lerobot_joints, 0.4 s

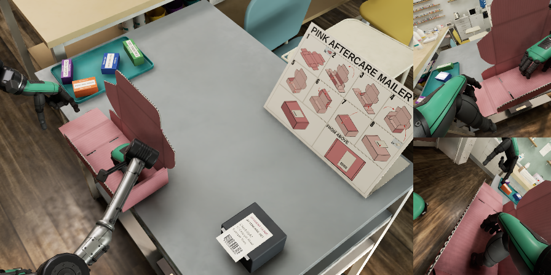R joints 70 22 -59 64 88 -74 -59, 578 -45 837, 1 -1 -100, 2 100 -1, 61, tips 15 9 125, 21 86 125, 4 84 125, -13 85 121, -27 88 110. L joints 77 74 -77 121 61 -48 64, 510 192 914, 3 -37 -93, -100 -4 -1, 61, tips 15 6 125, 15 -97 125, 6 -43 74, -10 -40 66, -21 -39 59. Torso joints 227. Base. Camera 324 -758 1895, 38 50 -78, 80 -60 0
{"right_j1.pos": 69.6, "right_j2.pos": 22.1, "right_j3.pos": -58.8, "right_j4.pos": 64.4, "right_j5.pos": 88.0, "right_j6.pos": -74.1, "right_j7.pos": -58.7, "right_grip.pos": 64, "right_thumb_x.pos": 14.8, "right_thumb_y.pos": 9.1, "right_thumb_z.pos": 124.5, "right_index_x.pos": 20.6, "right_index_y.pos": 85.9, "right_index_z.pos": 124.9, "right_middle_x.pos": 4.0, "right_middle_y.pos": 84.3, "right_middle_z.pos": 124.7, "right_ring_x.pos": -12.5, "right_ring_y.pos": 84.8, "right_ring_z.pos": 121.3, "right_little_x.pos": -27.4, "right_little_y.pos": 87.5, "right_little_z.pos": 109.6, "left_j1.pos": 77.1, "left_j2.pos": 73.7, "left_j3.pos": -76.9, "left_j4.pos": 120.8, "left_j5.pos": 60.7, "left_j6.pos": -48.0, "left_j7.pos": 64.5, "left_grip.pos": 64, "left_thumb_x.pos": 15.1, "left_thumb_y.pos": 5.9, "left_thumb_z.pos": 124.5, "left_index_x.pos": 15.4, "left_index_y.pos": -97.4, "left_index_z.pos": 125.4, "left_middle_x.pos": 5.7, "left_middle_y.pos": -43.1, "left_middle_z.pos": 74.3, "left_ring_x.pos": -9.8, "left_ring_y.pos": -39.8, "left_ring_z.pos": 66.0, "left_little_x.pos": -21.4, "left_little_y.pos": -38.7, "left_little_z.pos": 59.4, "t1.pos": 227.1, "forward.pos": 0.0, "left.pos": 0.0, "turn_left.pos": 0.0}

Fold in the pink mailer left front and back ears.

{"right_j1.pos": 69.7, "right_j2.pos": 21.4, "right_j3.pos": -59.6, "right_j4.pos": 63.1, "right_j5.pos": 87.1, "right_j6.pos": -74.3, "right_j7.pos": -58.7, "right_grip.pos": 66, "right_thumb_x.pos": 14.9, "right_thumb_y.pos": 9.1, "right_thumb_z.pos": 124.5, "right_index_x.pos": 21.7, "right_index_y.pos": 84.7, "right_index_z.pos": 125.4, "right_middle_x.pos": 3.0, "right_middle_y.pos": 90.3, "right_middle_z.pos": 126.7, "right_ring_x.pos": -12.5, "right_ring_y.pos": 84.9, "right_ring_z.pos": 121.3, "right_little_x.pos": -27.3, "right_little_y.pos": 87.5, "right_little_z.pos": 109.6, "left_j1.pos": 68.1, "left_j2.pos": 69.5, "left_j3.pos": -78.5, "left_j4.pos": 113.7, "left_j5.pos": 59.0, "left_j6.pos": -30.1, "left_j7.pos": 68.8, "left_grip.pos": 43, "left_thumb_x.pos": 15.0, "left_thumb_y.pos": -8.0, "left_thumb_z.pos": 117.7, "left_index_x.pos": 15.0, "left_index_y.pos": -85.9, "left_index_z.pos": 117.9, "left_middle_x.pos": 5.7, "left_middle_y.pos": -43.1, "left_middle_z.pos": 74.2, "left_ring_x.pos": -10.2, "left_ring_y.pos": -39.9, "left_ring_z.pos": 66.8, "left_little_x.pos": -21.2, "left_little_y.pos": -38.8, "left_little_z.pos": 59.3, "t1.pos": 226.5, "forward.pos": 0.0, "left.pos": 0.0, "turn_left.pos": 0.0}
